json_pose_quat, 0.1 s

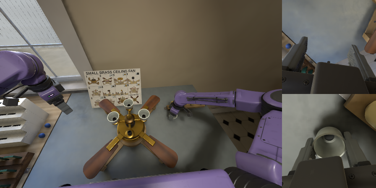R 461 -277 35, -1 0 -100, 72 -69 0, 57. L 410 329 311, 0 0 -100, -70 -72 0, 81. Base. Camera 129 -7 672, 66 -6 -75, -9 -100 0
{"right": {"position": [0.461, -0.277, 0.035], "rotation": [0.000, 0.921, 0.391, -0.003], "gripper": 0.057}, "left": {"position": [0.410, 0.329, 0.311], "rotation": [0.000, -0.927, 0.375, -0.002], "gripper": 0.081}, "base": [0.000, 0.000, 0.000]}

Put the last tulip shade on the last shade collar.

{"right": {"position": [0.459, -0.274, 0.050], "rotation": [0.001, 0.920, 0.391, -0.002], "gripper": 0.047}}
